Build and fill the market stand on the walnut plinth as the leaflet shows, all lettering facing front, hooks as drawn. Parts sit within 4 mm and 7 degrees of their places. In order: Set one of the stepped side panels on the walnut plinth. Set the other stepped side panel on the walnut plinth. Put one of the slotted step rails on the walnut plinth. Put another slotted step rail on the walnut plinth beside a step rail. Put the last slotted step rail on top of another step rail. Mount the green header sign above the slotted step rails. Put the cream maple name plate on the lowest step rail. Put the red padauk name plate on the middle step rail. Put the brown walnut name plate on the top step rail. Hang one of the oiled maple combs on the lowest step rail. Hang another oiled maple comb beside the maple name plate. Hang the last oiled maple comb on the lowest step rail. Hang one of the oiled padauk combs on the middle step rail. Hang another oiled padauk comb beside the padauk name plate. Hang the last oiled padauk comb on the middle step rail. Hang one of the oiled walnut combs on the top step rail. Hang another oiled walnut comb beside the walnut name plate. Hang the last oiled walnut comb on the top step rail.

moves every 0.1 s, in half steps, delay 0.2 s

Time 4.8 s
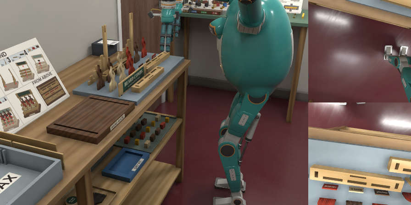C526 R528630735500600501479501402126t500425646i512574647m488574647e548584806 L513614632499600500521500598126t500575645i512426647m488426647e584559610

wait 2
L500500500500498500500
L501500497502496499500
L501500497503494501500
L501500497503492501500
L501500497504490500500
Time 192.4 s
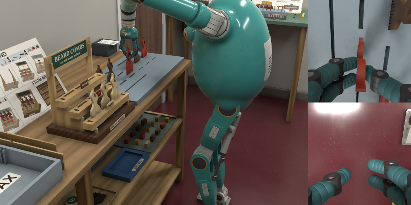C526 R617775790499600501462501408021t500480646i512518646m488518646e639649814 L466646693498600501408497539002t500510645i512491646m488491646e487560623

L476452410499500503500e544496423
L475458409499500503500
L473454409
L475458409497500503500
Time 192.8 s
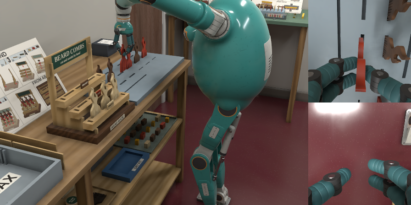C526 R617775790499600501462501408021t500480646i512518646m488518646e639649814 L461636673496600501408496539002t500510645i512491646m488491646e497560605

L477458408
L477458408497500503500
L474460407
L476460404499498503500
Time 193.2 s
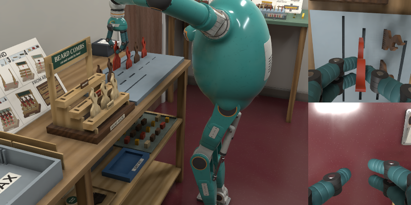C526 R617775790499600501462501408021t500480646i512518646m488518646e639649814 L456626652493600501408494539002t500510645i512491646m488491646e506564592

L476464404500498504500
L476470404498500505500
L475478402
L475486402497500503500
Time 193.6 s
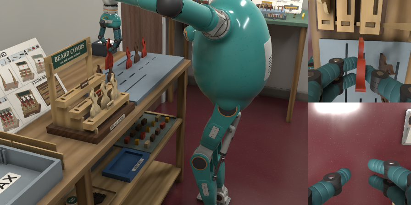C526 R617775790499600501462501408021t500480646i512518646m488518646e639649814 L450618631490600500408491539002t500510645i512491646m488491646e514568584

L472494401498500505500
L471502399
L473510399499498503500
L474518400500498504500
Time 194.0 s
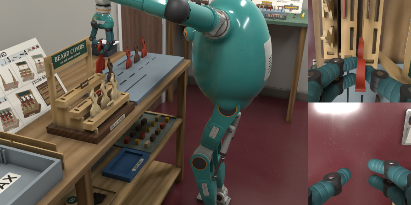C526 R617775790499600501462501408021t500480646i512518646m488518646e639649814 L444615609488599500409489539002t500510645i512491646m488491646e519571580

L473526403498500505500
L474532407
L475536413499500503500
L477536423500500504500
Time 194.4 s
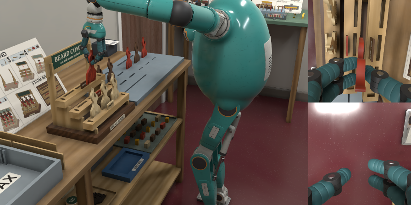C526 R617775790499600501462501408021t500480646i512518646m488518646e639649814 L438620587486599499409487539002t500510645i512491646m488491646e519573579

L486536450
L495532478
L498518494
hold
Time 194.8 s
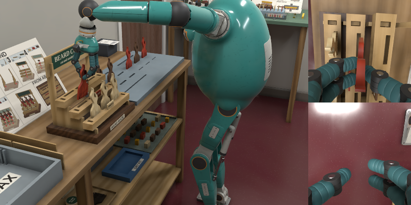C526 R617775790499600501462501408021t500480646i512518646m488518646e639649814 L434628573484599499409486539002t500510645i512491646m488491646e518574580

hold
hold
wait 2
L501500502
hold
